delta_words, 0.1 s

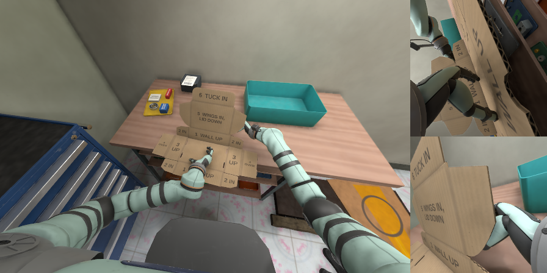R 106 506 450, -92 38 8, 10 3 99, 46, tips 12 10 104, 18 68 106, 3 68 105. L -33 556 320, -40 54 74, -86 5 -50, 80, tips 13 7 102, 18 -82 106, 3 -90 105. Base. Head 6 46. Camera 1369, -1 79 61, 100 1 0

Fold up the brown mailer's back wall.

R right 1 down 2 away 3 tipaway 0 close 1t500501500i500499500m500500500 L left 3 down 8 away 2 tipnear 1 tipleft 1 close 15t503499500i507507501m500501501 B500500500
